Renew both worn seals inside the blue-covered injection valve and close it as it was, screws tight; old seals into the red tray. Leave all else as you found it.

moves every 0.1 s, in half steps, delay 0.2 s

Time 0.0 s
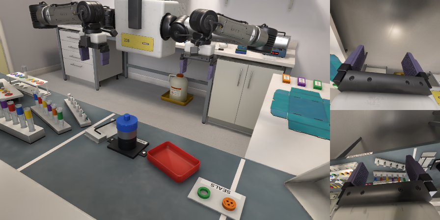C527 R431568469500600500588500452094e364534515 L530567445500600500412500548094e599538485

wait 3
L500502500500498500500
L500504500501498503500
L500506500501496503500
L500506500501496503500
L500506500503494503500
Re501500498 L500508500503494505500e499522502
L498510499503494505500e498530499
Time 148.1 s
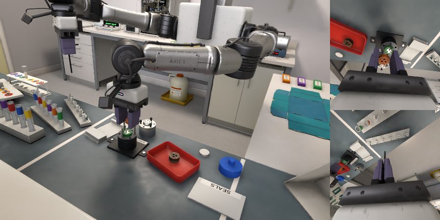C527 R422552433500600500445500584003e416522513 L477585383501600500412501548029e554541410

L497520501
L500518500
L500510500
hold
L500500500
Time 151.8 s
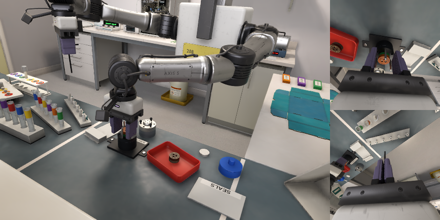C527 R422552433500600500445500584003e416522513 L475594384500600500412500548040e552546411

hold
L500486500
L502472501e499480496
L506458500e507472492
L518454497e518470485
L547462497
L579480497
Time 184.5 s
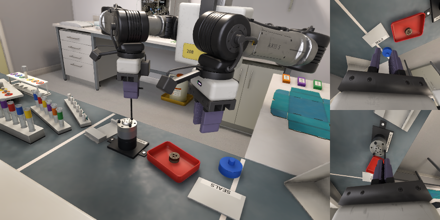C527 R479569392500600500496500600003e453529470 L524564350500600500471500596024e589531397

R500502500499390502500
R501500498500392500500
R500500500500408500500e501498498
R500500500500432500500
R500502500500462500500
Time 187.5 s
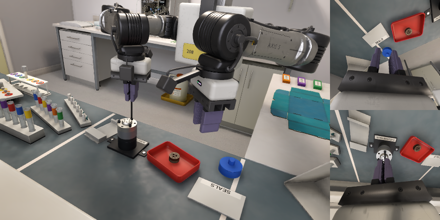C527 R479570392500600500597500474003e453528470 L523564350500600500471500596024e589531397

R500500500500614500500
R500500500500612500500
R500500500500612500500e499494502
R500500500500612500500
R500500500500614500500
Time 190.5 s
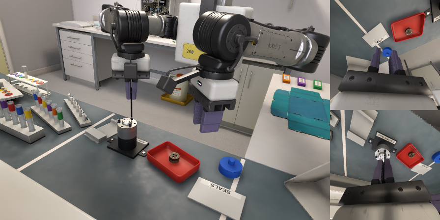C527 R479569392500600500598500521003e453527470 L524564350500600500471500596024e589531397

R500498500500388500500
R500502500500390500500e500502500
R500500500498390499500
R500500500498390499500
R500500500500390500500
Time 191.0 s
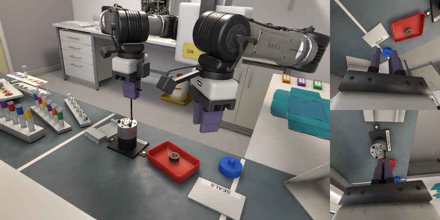C527 R479569392500600500535500594003e453528470 L523564350500600500471500596024e589531397

R500500500499390502500e500500500
R500500500499388502500
R500500500500390500500
R500500500500392500500e501500498
R500500500500410500500
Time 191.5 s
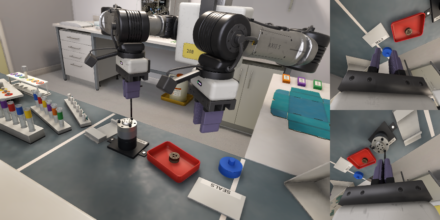C527 R479569392499600500449500586003e453529470 L524564350500600500471500596024e589530397

R500500500500432500500
R500502500500462500500
R500504500500486500500
R500506500
R500510500
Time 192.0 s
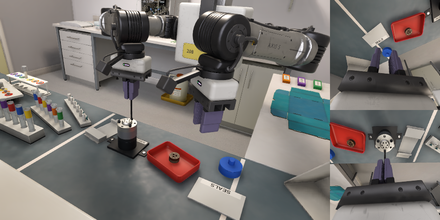C527 R479569392500600500405500531003e453530470 L524564350500600500471500596024e589531397

hold
hold
hold
R500500500500524500500
R500500500500552500500
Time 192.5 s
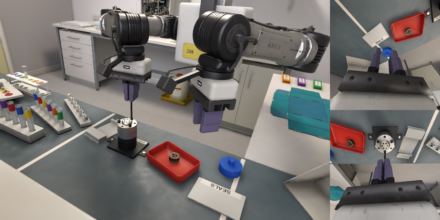C527 R479570392500600500405500531003e453531470 L523564350500600500471500596024e589531397

R500500500500580500500e499496502
R500500500500598500500
R500500500500608500500
R500500500500610500500e499496502
R500500500500610500500
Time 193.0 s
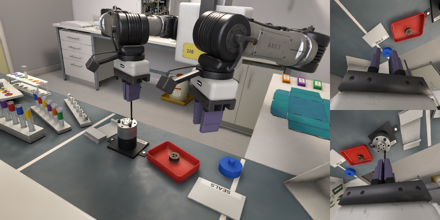C527 R479570392500600500441500580003e453530470 L523564350500600500471500596024e589530397

R500500500500610500500e503490499
R500500500500610500500
R500502500500610500500
R500502500500610500500
R500502500500610500500e499498502
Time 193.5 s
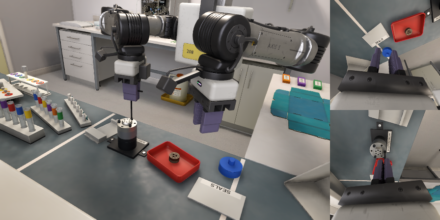C527 R479570392500600500536500593003e453529470 L524565350500600500471500596024e589531397

R500504500500612500500
R500504500501612498500e499496502
R500504500501610498500
R500504500500610500500
R500504500500610500500e499496502
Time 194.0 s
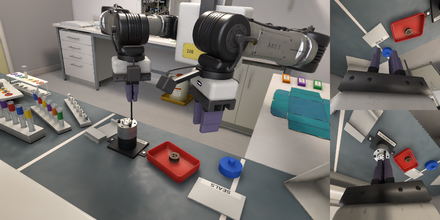C527 R479570392500600500598500520003e453529470 L523564350500600500471500596024e589530397

R500504500500610500500
R499504502500610500500
R500504500500612500500e499494502
R500504500500612500500
R500504500500608500500
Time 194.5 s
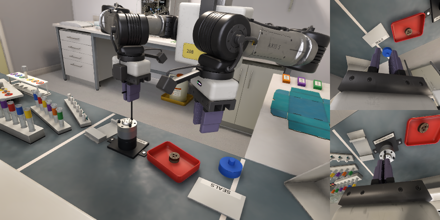C527 R479570392500600500570500429003e453528470 L524564350500600500471500596024e589531397

R500504500499592502500
R500504500499570502500
R500504500500540500500
hold
hold
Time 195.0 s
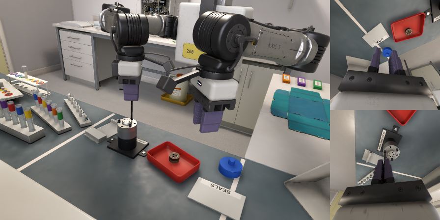C527 R479570392500600500499500400003e453527470 L523564350500600500471500596024e589531397

R500502500499486502500e499496504
R500498500499472502500
R500494500500478500500
R500488500
R500482500
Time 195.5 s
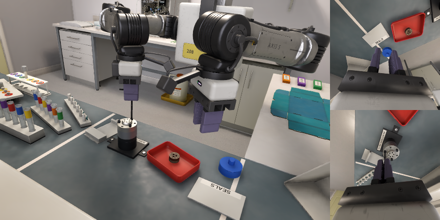C527 R479570392500600500508500400003e453526470 L524565350500600500471500596024e589531397

R500480500500496500500
R500486500500476500500
R500494500500454500500
R500500500500428500500e499500502
R500500500500408500500
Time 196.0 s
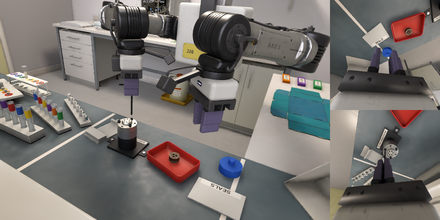C527 R479566392500600500521500402003e454525470 L524564350500600500471500596024e589531397

R500500500500398500500
R500500500500398500500e501502498
R500500500500398500500
R500500500500396500500
R500502500500398500500e500502500
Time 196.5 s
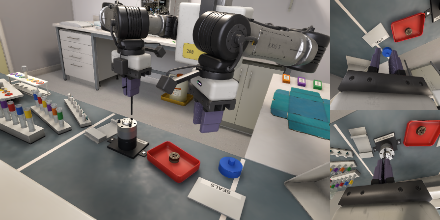C527 R479566392500600500587500450003e453526470 L524564350500600500471500596024e589531397

R500500500500398500500
R500500500500396500500
R500500500500396500500
R500500500500396500500e500500500
R500500500500398500500
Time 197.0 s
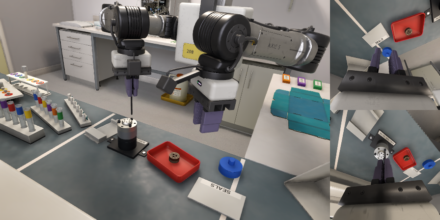C527 R479566392500600500592500540003e453527470 L524564350500600500471500596024e589531397

R500500500500398500500
R500502500500396500500
R500500500500396500500e500500500
R500498500500396500500
R500498500500398500500
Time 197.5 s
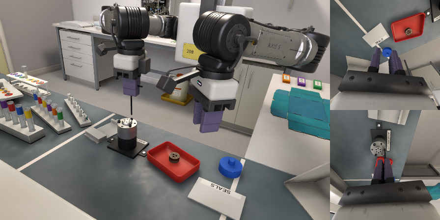C527 R479567392500600500522500598003e453528470 L524564350500600500471500596024e589531397

R500500500500400500500
R500500500498416499500e498496499
R500500500498436499500
R495498496500460500500
R490498492500476500500
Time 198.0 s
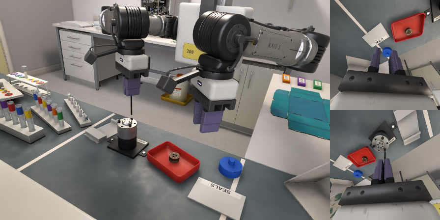C527 R479566392500600500442500581003e453528470 L524564350500600500471500596024e589531397

R481494487500478500500
R472492482500474500500
R466492481500470500500
R470492484500472500500
R481494487499480502500
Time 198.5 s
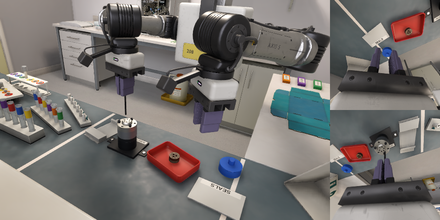C527 R474565389500600500423500563003e455528469 L524565350500600500471500596024e589531397

R492496493
R499498497500498500500
hold
R500500500
hold
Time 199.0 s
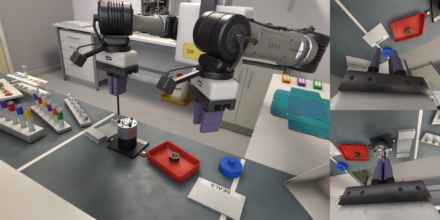C527 R471564387500600500416500554003e457527467 L524564350500600500471500596024e589531397

hold
R500506500
R500510500
R500516500
R500518500
R500518500
R500514500
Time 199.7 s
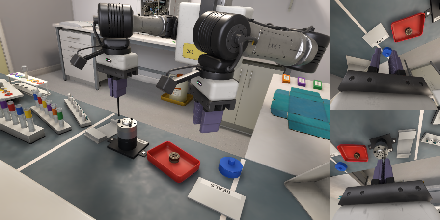C527 R471566387500600500416500554003e457529467 L523564350500600500471500596024e589531397

R500512500
R500510500
hold
hold
R500500500500524500500
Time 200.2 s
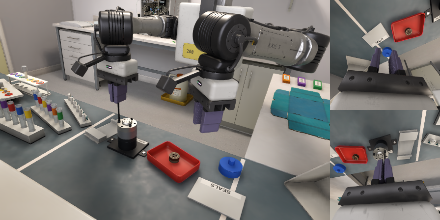C527 R471570387500600500416500554003e457531467 L523564350500600500471500596024e589531397

R500500500500552500500
R500500500500580500500e499494502
R500500500500598500500
R500500500500608500500
R500500500500610500500
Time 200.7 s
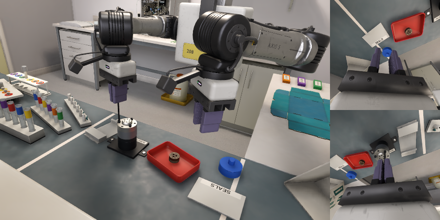C527 R471570387500600500438500578003e457530467 L524564350500600500471500596024e589531397

R500500500500610500500e500494500
R498500499500610500500
R500500500500610500500
R500500500500610500500
R500500500500610500500e499498502
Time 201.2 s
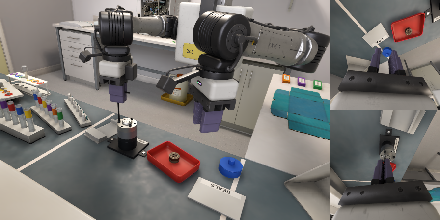C527 R471570387500600500531500595003e456530467 L524564350500600500471500596024e589530397

R500500500500612500500
R500500500500612500500e502492501
R500500500500610500500
R500500500500610500500
R500500500500612500500
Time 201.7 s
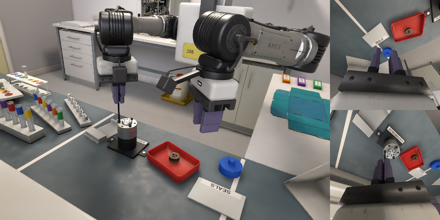C527 R471570387500600500597500525003e457529468 L524565350500600500471500596024e589531397

R500500500501612498500e500496500
R500500500501610498500
R500500500500610500500
R500500500500612500500
R500500500500612500500e499494502
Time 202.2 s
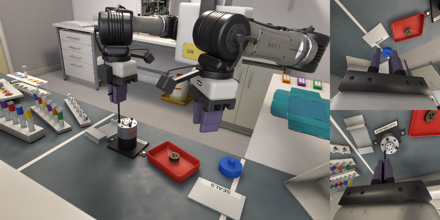C527 R470570387500600500573500432003e457529467 L523564350500600500471500596024e589530397

R500500500500610500500
R500500500500610500500
R500500500500610500500
R500500500500610500500e499494502
R500500500500608500500
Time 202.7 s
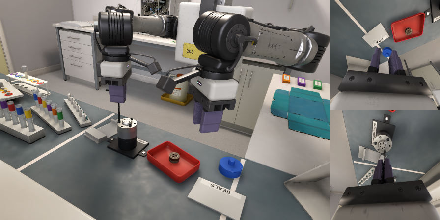C527 R470570387500600500482500402003e457529467 L523564350500600500471500596024e589530397

R500500500500592500500
R500500500500566500500
R500498500500524500500
R500494500500490500500
R502492501500484500500
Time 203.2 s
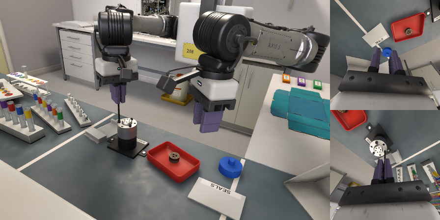C527 R470570387500600500414500449003e457528468 L524564350500600500471500596024e589530397

R502492501500488500500
R502496501500474500500
R502498501500450500500e502492501
R500500500500422500500
R500500500500402500500
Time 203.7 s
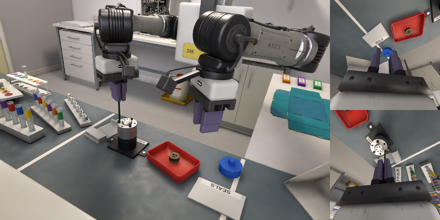C527 R471568387500600500421500439003e457528468 L524564350500600500471500596024e589530397

R500502500500394500500
R500500500500390500500
R500500500500390500500e499500502
R500500500500390500500
R500498500500390500500
